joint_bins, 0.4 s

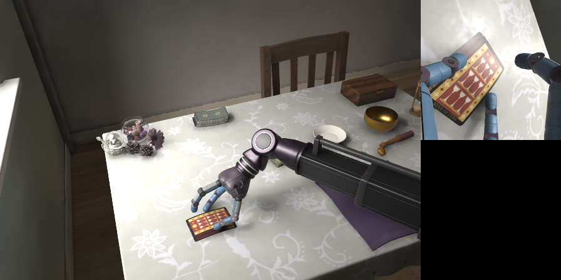R joints 57 113 126 46 -71 -7, 603 -546 35, 75 10 -66, 39 -87 31, 69, tips 0 -42 146, 37 21 146, -36 21 146. Torso joints 467. Camera 765 121 779, -22 -78 -59, -95 31 -6

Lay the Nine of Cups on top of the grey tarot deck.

127 129 129 123 126 131 124 128 128 128 128 128 128 128 128 128 128
